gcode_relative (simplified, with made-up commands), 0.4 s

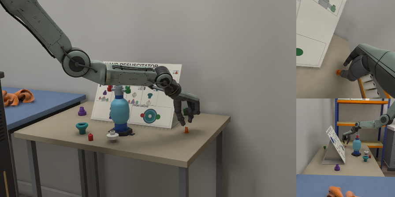R 588 -470 816, 8 -5 -100, 88 -47 10, 9, tips 20 36 149, 21 76 150, 8 53 90, -13 49 80. Base. Camera -890 -992 1328, 87 42 -25, 42 -91 -4

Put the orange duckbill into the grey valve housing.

G91 G1 X0.1 Y-0.3 Z-21.3 A0.0 B0.0 C0.0 S8.7
